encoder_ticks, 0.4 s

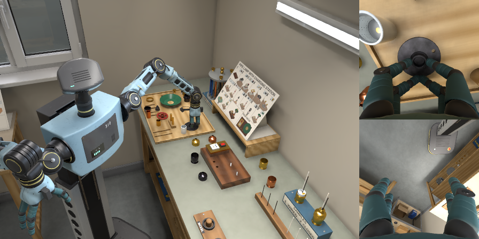R joints 37 135 -9 116 -42 102 102, 270 -388 425, 0 0 -100, 0 100 0, 112, tips 19 -66 131, 19 66 131, -19 66 131, -19 -66 131. L joints 37 109 -88 81 -58 47 85, 193 675 28, 0 0 -100, -59 81 0, 23, tips 19 20 130, 19 -20 130, -19 -4 125, -19 6 126. Torso joints 765. Base. Camera 895 -659 1175, -42 69 -59, 85 52 0
2464,3582,1945,3366,1570,3205,3212,112,19,-66,131,19,66,131,-19,66,131,-19,-66,131,2467,3292,1045,2966,1383,2580,3013,23,19,20,130,19,-20,130,-19,-4,125,-19,6,126,765,0,0,2048

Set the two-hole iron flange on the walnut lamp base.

2464,3582,1945,3364,1570,3207,3211,112,19,-66,131,19,66,131,-19,66,131,-19,-66,131,2502,3352,1085,3018,1341,2645,2954,9,19,-4,120,19,15,113,-19,12,115,-19,-11,116,765,0,0,2048
